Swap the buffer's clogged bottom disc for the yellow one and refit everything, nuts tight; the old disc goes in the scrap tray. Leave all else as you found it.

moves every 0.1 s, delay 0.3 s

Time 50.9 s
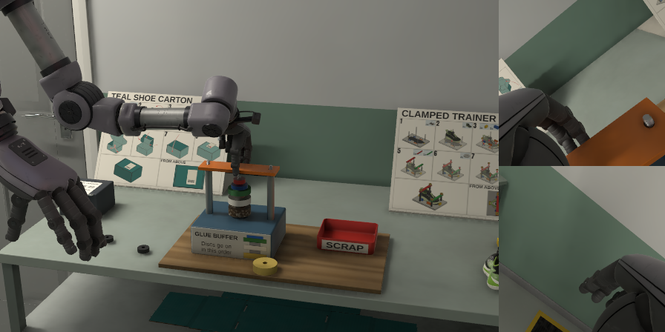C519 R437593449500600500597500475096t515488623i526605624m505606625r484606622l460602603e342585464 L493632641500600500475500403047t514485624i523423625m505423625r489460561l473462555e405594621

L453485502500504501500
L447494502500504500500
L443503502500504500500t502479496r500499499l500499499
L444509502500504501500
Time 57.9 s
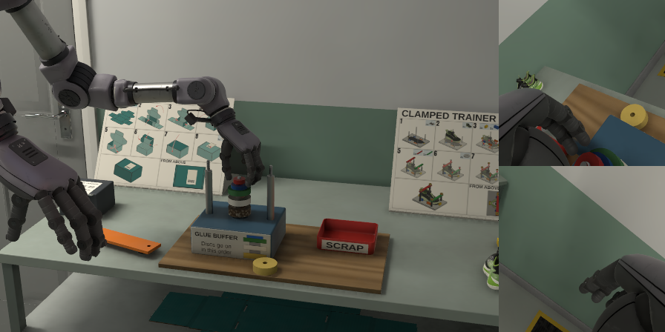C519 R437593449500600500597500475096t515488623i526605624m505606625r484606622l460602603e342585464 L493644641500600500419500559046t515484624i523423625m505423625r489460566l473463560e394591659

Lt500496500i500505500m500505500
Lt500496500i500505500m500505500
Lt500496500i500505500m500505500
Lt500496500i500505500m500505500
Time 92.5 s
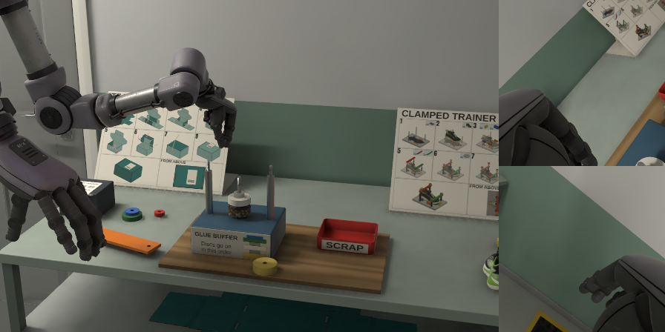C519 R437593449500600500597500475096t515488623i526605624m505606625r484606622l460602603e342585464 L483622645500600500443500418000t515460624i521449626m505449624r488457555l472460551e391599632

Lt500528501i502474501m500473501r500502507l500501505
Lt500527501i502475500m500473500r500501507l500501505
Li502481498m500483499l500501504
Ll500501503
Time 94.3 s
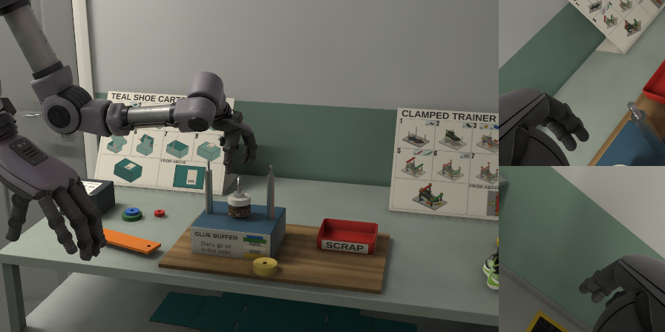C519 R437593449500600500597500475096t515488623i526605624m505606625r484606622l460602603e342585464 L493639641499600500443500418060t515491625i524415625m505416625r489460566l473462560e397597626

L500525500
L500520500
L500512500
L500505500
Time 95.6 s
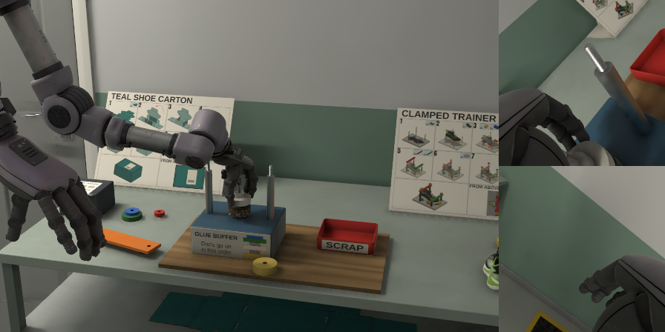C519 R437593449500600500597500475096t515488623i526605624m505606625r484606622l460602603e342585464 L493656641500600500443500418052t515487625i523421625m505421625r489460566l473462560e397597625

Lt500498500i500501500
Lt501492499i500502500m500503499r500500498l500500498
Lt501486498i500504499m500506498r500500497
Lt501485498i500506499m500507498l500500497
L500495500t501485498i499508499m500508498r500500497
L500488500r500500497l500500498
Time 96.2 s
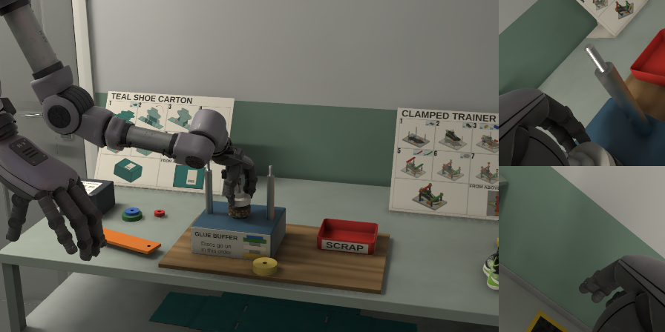C519 R437593449500600500597500475096t515488623i526605624m505606625r484606622l460602603e342585464 L493656641500600500443500418048t515486625i523423625m505422625r489460565l473462559e397597625

L500480500l500500498
L500475500r500500497l500500498
L500473500
L500473500r500499497l500499498
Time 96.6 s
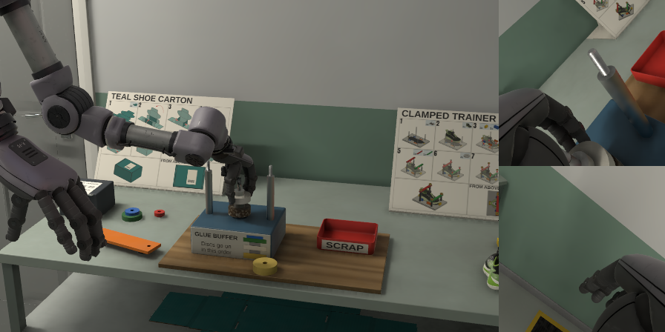C519 R437593449500600500597500475096t515488623i526605624m505606625r484606622l460602603e342585464 L493652641500600500444500417047t515485624i523423625m505423625r489460561l473462556e397597625

L500475500
L500476500
L500484500r500499498l500499498
L501493500
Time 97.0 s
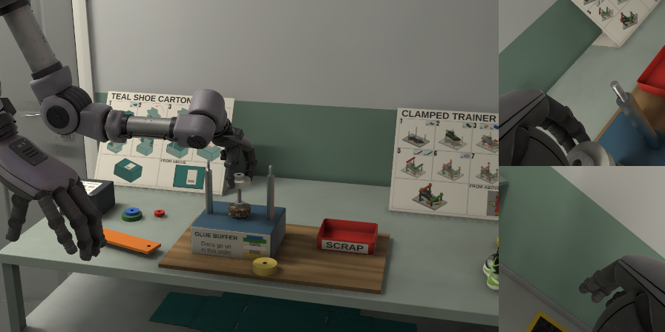C519 R437593449500600500597500475096t515488623i526605624m505606625r484606622l460602603e342585464 L493641641500600500443500418047t515485624i523423625m505423625r488459558l473461554e397597626

L500499500
hold
Lr500499500l500499499
L498494501
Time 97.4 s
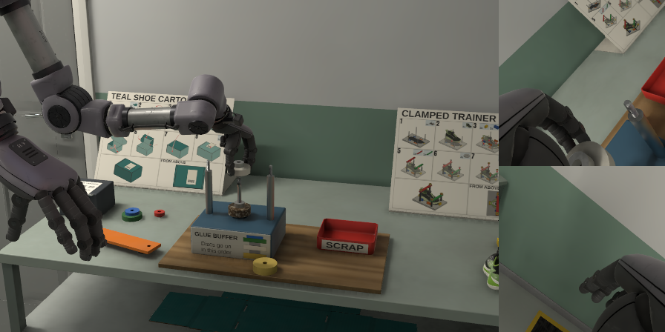C519 R437593449500600500597500475096t515488623i526605624m505606625r484606622l460602603e342585464 L493636641500600500443500418047t515485624i523424625m505423625r488458556l472461552e397597626

L495484502
L485475506
L473470511
L460473517
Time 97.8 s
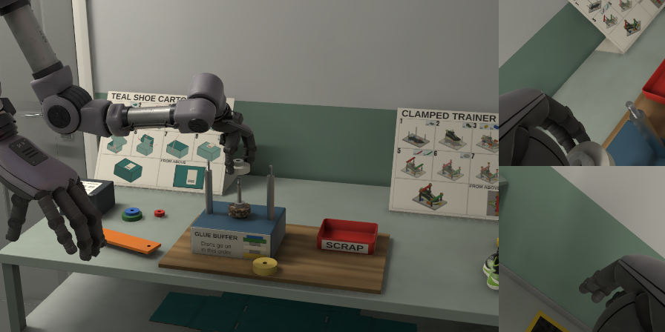C519 R437593449500600500597500475096t515488623i526605624m505606625r484606622l460602603e342585464 L492634641500600500443500417047t515485624i523424625m505423625r488457556l472460551e397597626

L453478520
L449490521
L447502521
L450518520
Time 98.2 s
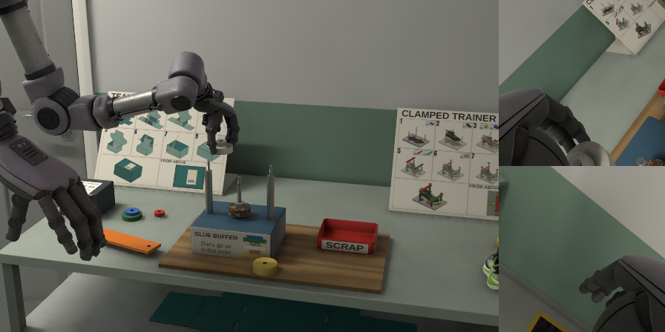C519 R437593449500600500597500475096t515488623i526605624m505606625r484606622l460602603e342585464 L474622648501600500443500418047t515485624i523424625m505423625r488457556l472460551e385600635

L455531519
L464542515
L472548512
L479553509
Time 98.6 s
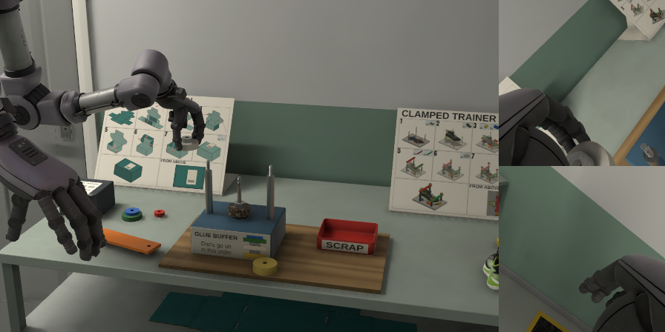C519 R437593449500600500597500475096t515488623i526605624m505606625r484606622l460602603e342585464 L454631656500600500443500418047t515485624i523424625m505423625r488457556l472460551e363599649

L483556507
L487558504
L490558503
L494557502
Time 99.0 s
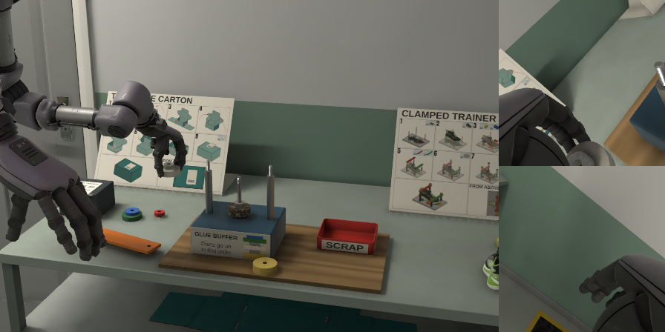C519 R437593449500600500597500475096t515488623i526605624m505606625r484606622l460602603e342585464 L446653659500600500443500418047t515485624i523424625m505423625r488457556l472460551e351597650

L496554502
L498546501
L499537500
L500528500
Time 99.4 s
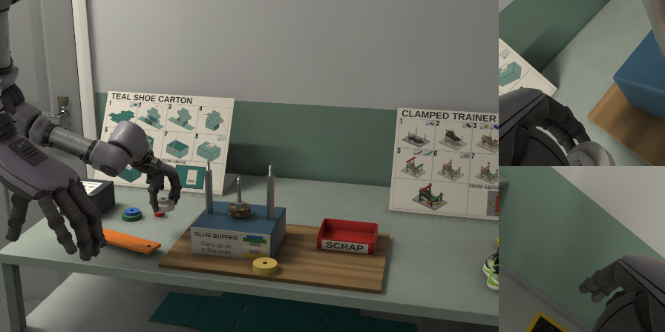C519 R437593449500600500597500475096t515488623i526605624m505606625r484606622l460602603e342585464 L443676660500600500443500418047t515485624i523424625m505423625r488457556l472460551e352599645

L501520500t500485498
L500512500
hold
hold
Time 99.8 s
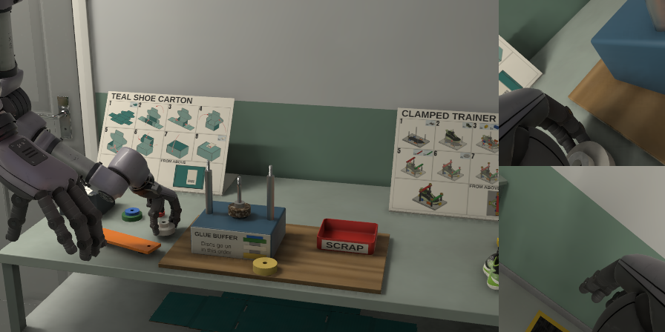C519 R437593449500600500597500475096t515488623i526605624m505606625r484606622l460602603e342585464 L443686660500600500443500418047t515485624i523424625m505423625r488457556l472460551e357600642

Lt501487498m500507499
Lt500494500i500503500m500503500
Lt500501500i500499500m500499500
hold
Li500499500m500499500
Lt500501500i500499500m500499500
Lt500502500i500498500m500498500
Lt500506500i501493500m500494500r500501501l500501501
Lt501506500i501492500m500493500r500501505l500501504
Li501492500m500493500r500503507l501503506
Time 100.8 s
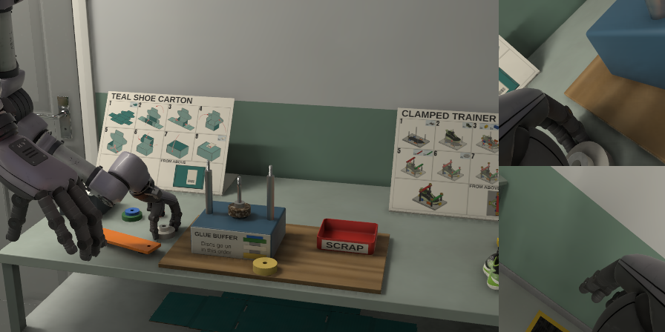C519 R437593449500600500597500475096t515488623i526605624m505606625r484606622l460602603e342585464 L443687660500600500443500418051t514488624i523422625m505421625r488457556l472460551e357600641

Lt501500500m500495500r500502507l501502506
L500494500i500499500r500501505l500501504
L500484500t500497500i500501500m500500501r500500503l500500503
L502470500t501492500i500505500m500505500r500500501l500500501
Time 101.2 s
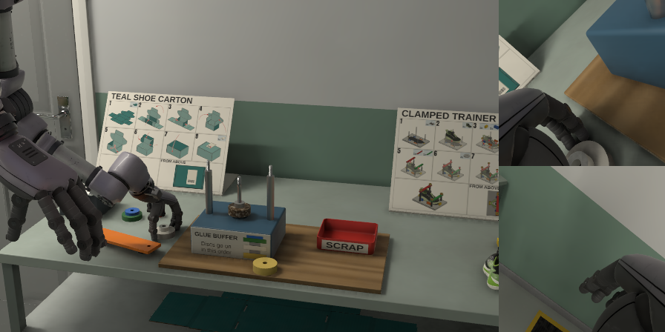C519 R437593449500600500597500475096t515488623i526605624m505606625r484606622l460602603e342585464 L443687660500600500443500418064t515493624i524413625m505414625r489460563l473463557e357600641

L504459500t501500500i500501500m500501500
L508452498t500501500i500501500m500501500r500500501l500500501
L513448495
L519449491
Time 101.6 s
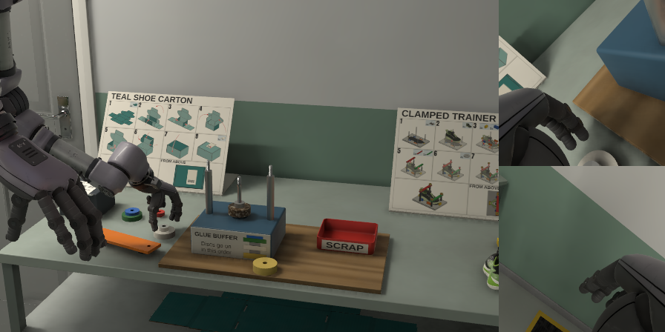C519 R437593449500600500597500475096t515488623i526605624m505606625r484606622l460602603e342585464 L444676660500600500444500417057t515488625i524416625m505416625r489460565l473462559e353599644

L524450490
L529451489
L532452488
L534454486
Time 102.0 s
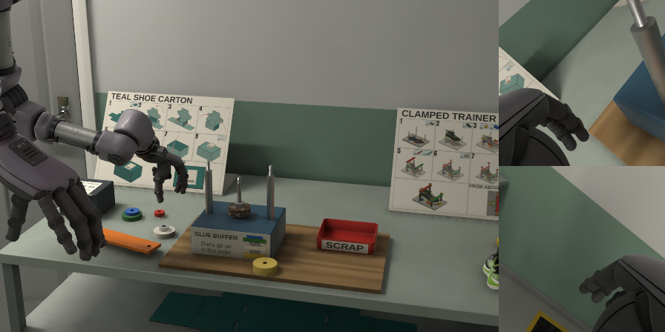C519 R437593449500600500597500475096t515488623i526605624m505606625r484606622l460602603e342585464 L452653657500600500443500418060t515491625i524415625m505415625r489460566l473462560e355599646

L535458485
L539461484
L542465483
L544473482
